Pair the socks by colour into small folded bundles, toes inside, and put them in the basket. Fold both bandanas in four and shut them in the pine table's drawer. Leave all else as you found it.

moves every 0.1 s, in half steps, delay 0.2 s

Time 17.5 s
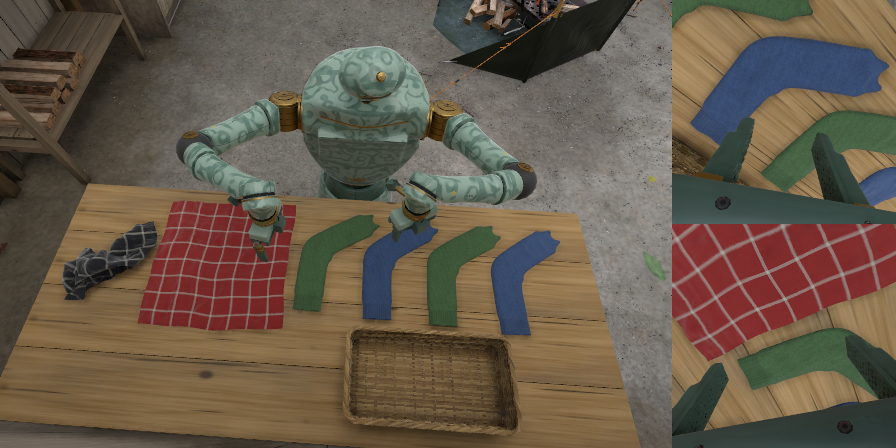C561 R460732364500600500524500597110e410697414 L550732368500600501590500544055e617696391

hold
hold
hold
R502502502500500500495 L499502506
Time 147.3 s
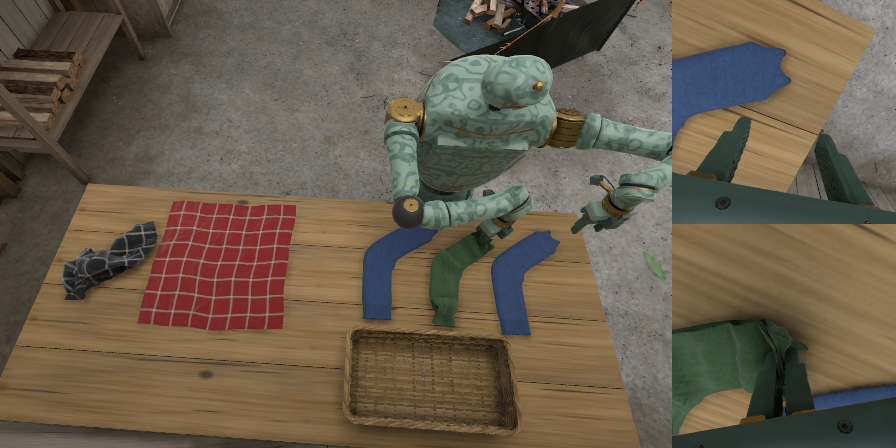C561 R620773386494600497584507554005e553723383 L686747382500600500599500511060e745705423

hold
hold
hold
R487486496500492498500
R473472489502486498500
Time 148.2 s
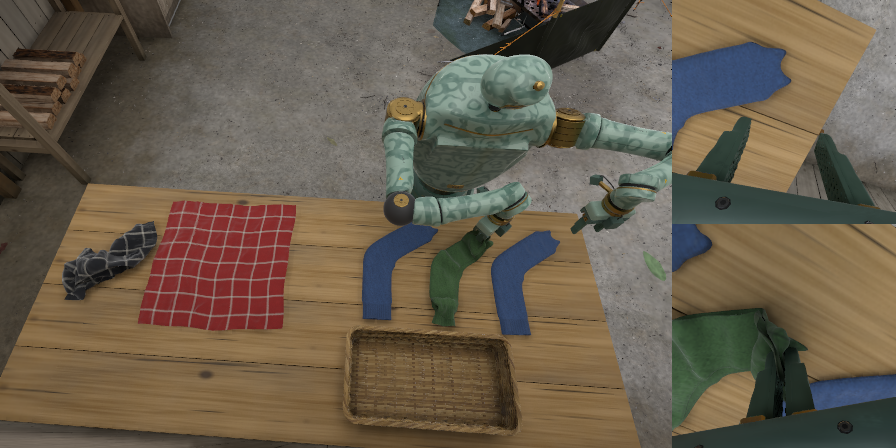C561 R614764384497600499577503564005e543718383 L686748382500600500599500511060e745705423

R470484483503484496500
R470488483503484496500
R471492481505484497500
R471496481507482497500
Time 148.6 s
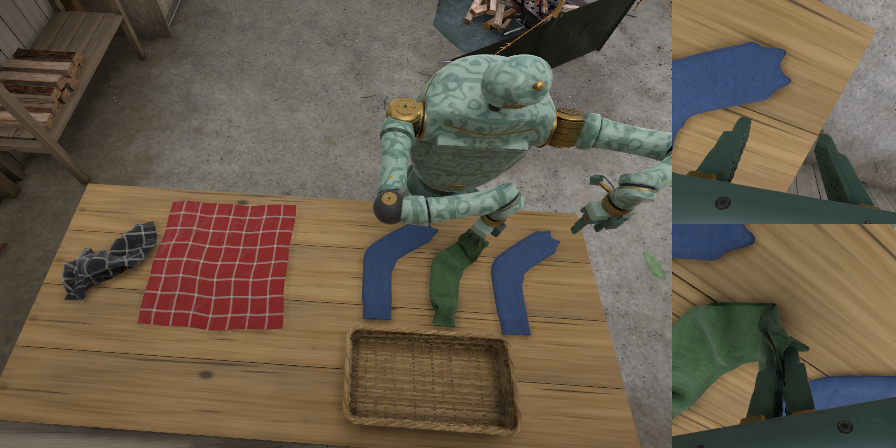C561 R608759380500600500568500573005e537719385 L686748382500600500599500511060e745705423

R473498479507482497500
R471498477507484497500
R473498477509484497500
R473498477509484495500
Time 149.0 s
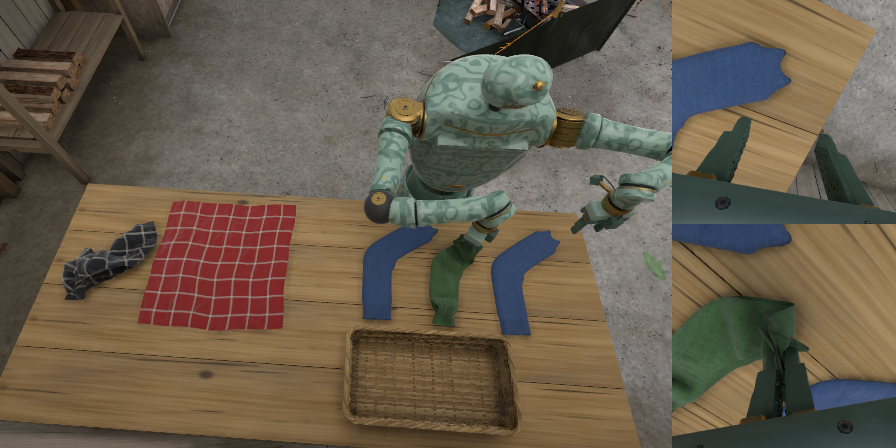C561 R602759375502600505559495581005e532722386 L686748382500600500599500511060e745705423

R477498478509482495500
R482498477509484497500
R486502477509486497500
R488506478507488495500
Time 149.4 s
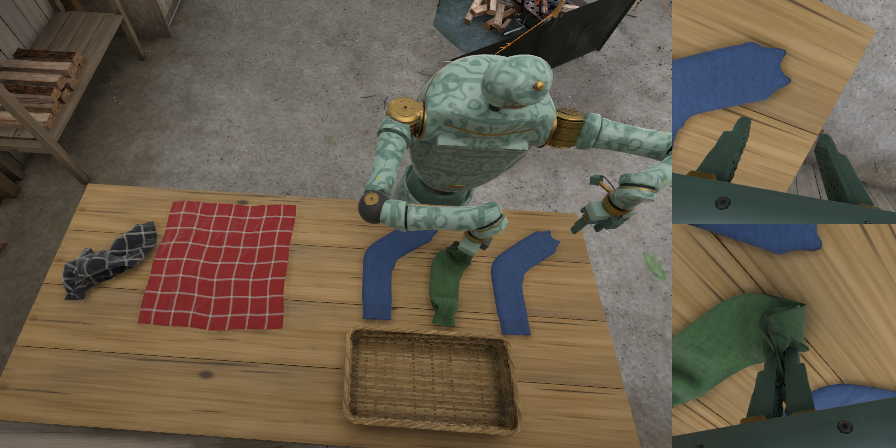C561 R597758370504599512548488587005e529723387 L686748382500600500599500511060e745705423

R487510480507490495500e500510502
R489514480505492495500e502510502
R491520480505492497500
R491522480507490495500
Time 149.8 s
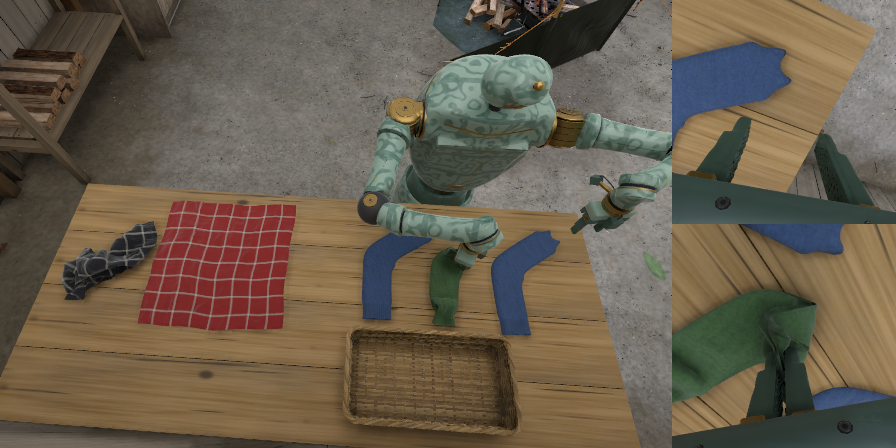C561 R594760365506598517541482589005e529725387 L686748382500600500599500511060e745705423

R491522482507490495500
R492522485507490495500
R492522485505494497500
R492524485504496499500
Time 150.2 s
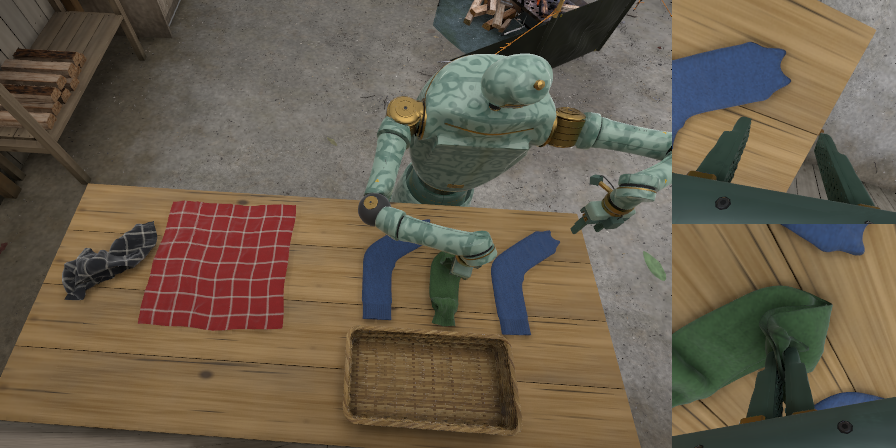C561 R593764361508597523535476591005e530728388 L686748382500600500599500511060e745704423

R494524487504496499500
R494526489504496499500
R493528491503498496500
R495526491503498496500
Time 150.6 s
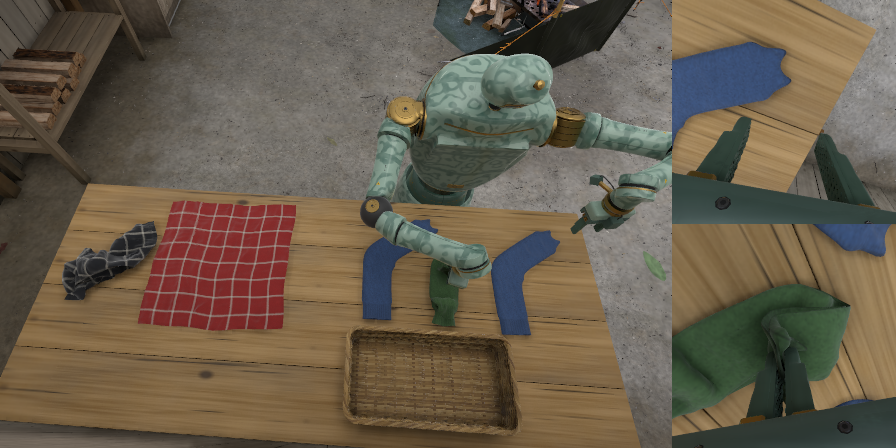C561 R591769357508596527531472591005e532732388 L686748382500600500599500511060e745704423

R497516495502498498500
hold
hold
hold
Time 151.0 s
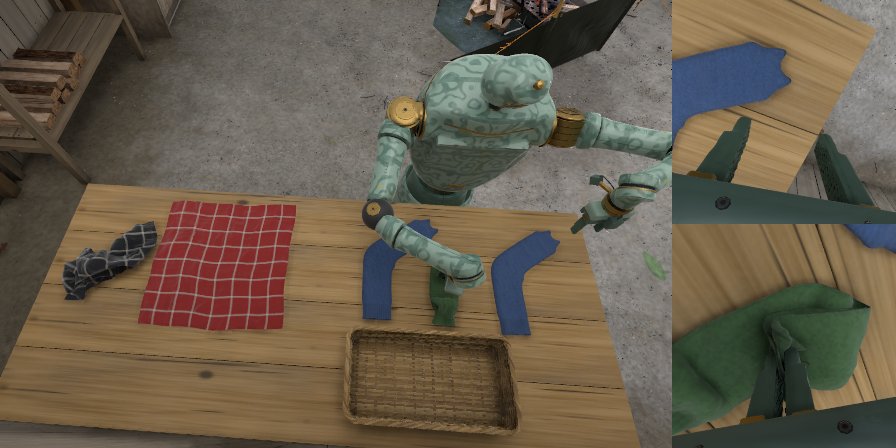C561 R590774355510595529529469591005e533735388 L686748382500600500599500511060e745704423

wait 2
R500498500
hold
R502498502
hold
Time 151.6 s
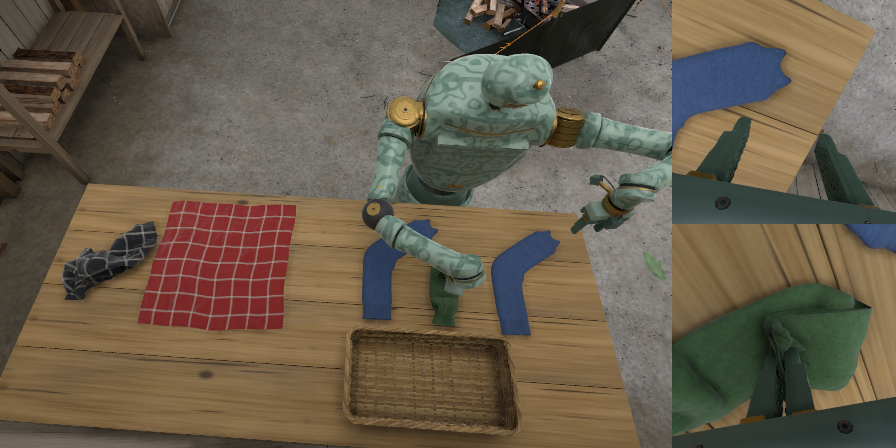C561 R590774355509595529529469591005e533735388 L686748382500600500599500511060e745704423

hold
R495500493498498500500
R492502487496498499500
R492504485496496501500
R492502485494496501500
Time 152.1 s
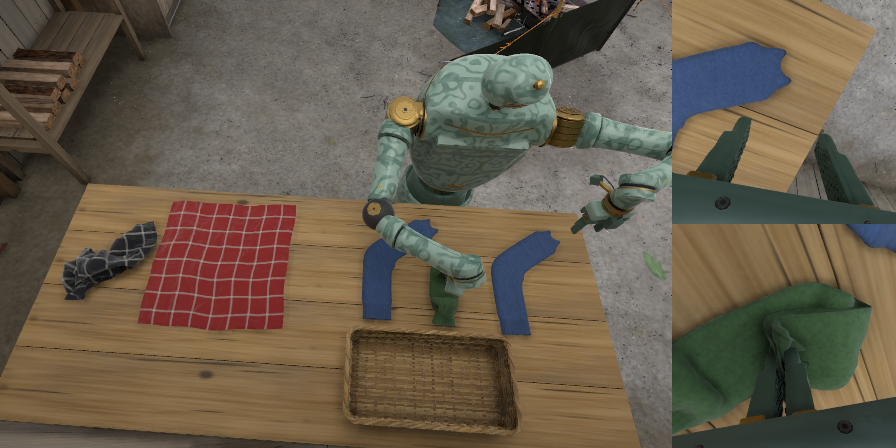C561 R590774354509595529528470591005e533735388 L686748382500600500599500511060e745704423

R494500487494496501500
R493500491494498501510e500498498
R495502495496498501505e498496498
R497500495496500501500
